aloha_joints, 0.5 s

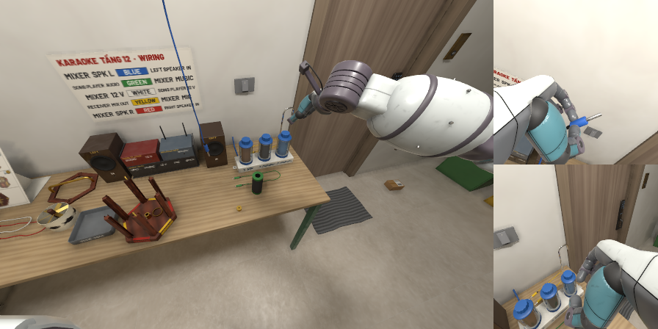R joints 85 58 -69 126 44 -83 117, 675 -179 435, 36 44 -82, 77 -64 0, 15, tips 24 34 133, 26 82 135, 8 55 93. L joints 146 55 -101 111 77 -67 122, 679 167 822, 52 -62 -59, -77 -64 1, 0, tips 25 -43 132, 29 -70 135, 9 -56 79. Torso joints 560. Base. Head 0 45. Camera 121 0 743, 71 0 -71, 0 -100 0
[2.549, 0.953, -1.764, 1.929, 1.345, -1.161, 2.123, 0.00, 0.025, -0.043, 0.132, 0.029, -0.070, 0.135, 0.009, -0.056, 0.079, 1.475, 1.004, -1.198, 2.195, 0.765, -1.451, 2.034, 0.12, 0.024, 0.034, 0.133, 0.026, 0.082, 0.135, 0.008, 0.055, 0.093, 0.560, 0.000, 0.000, 0.000, -0.001, 0.784]

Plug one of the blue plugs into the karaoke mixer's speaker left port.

[2.548, 0.959, -1.764, 1.929, 1.346, -1.160, 2.118, 0.00, 0.028, -0.057, 0.126, 0.030, -0.057, 0.127, 0.009, -0.056, 0.079, 1.476, 0.999, -1.199, 2.195, 0.764, -1.455, 2.035, 0.12, 0.024, 0.034, 0.133, 0.026, 0.083, 0.135, 0.008, 0.055, 0.093, 0.560, 0.005, 0.024, 0.029, -0.002, 0.784]
